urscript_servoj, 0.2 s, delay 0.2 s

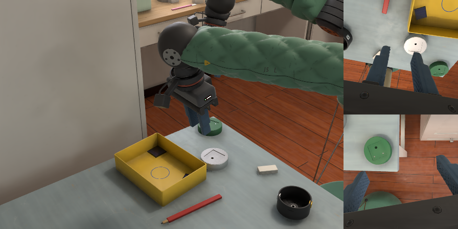R joints 127 64 -116 131 -90 69 -131, 637 -260 963, 37 15 -92, 31 -95 -3, 99. L joints 108 24 -99 79 118 -97 61, 844 39 997, -23 -3 -97, 11 -99 1, 32. Torso joints 484. Camera 1250 668 1488, -40 -75 -53, -87 49 -3
servoj([2.2180, 1.1256, -2.0169, 2.2923, -1.5671, 1.2047, -2.2920]) # right
rq_move(26) # right
servoj([1.8829, 0.4183, -1.7322, 1.3729, 2.0614, -1.7005, 1.0566]) # left
rq_move(181) # left
set_torso([0.484])

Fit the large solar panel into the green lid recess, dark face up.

servoj([2.0596, 1.0890, -2.0666, 2.3816, -1.9649, 0.9553, -2.1861]) # right
rq_move(35) # right
servoj([1.8041, 0.2510, -1.7290, 1.2071, 2.1474, -1.7071, 1.1241]) # left
rq_move(239) # left
set_torso([0.485])
